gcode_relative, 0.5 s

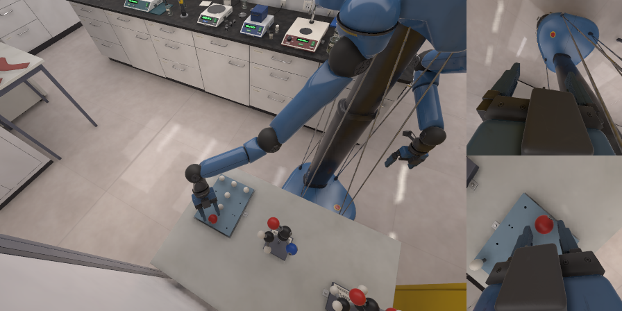R 416 -644 76, 44 24 -87, 47 -88 0, 53. L 81 215 63, 0 0 -100, 0 -100 0, 94. Base. Camera 677 -455 1002, -52 -12 -84, -12 99 -6

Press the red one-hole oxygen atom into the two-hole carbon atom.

T1 G91 G1 X10.5 Y5.4 Z-20.3 A0.1 B0.0 C0.0 S12.7
